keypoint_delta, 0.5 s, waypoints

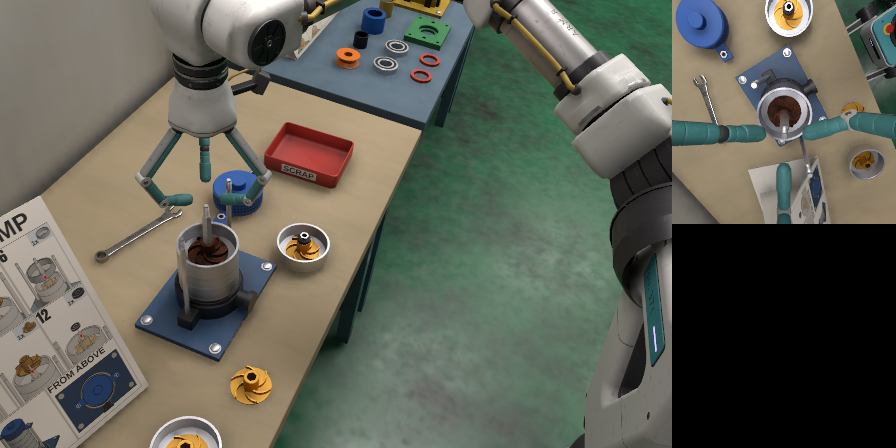R -104 594 597, 0 100 0, 16 0 -99, 40, tips 0 -26 168, 24 13 169, -23 13 168. Base. Camera 1573, 9 71 70, 99 -12 0

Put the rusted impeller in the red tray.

R500516499501500492498500510t500503499i497499498m503498499
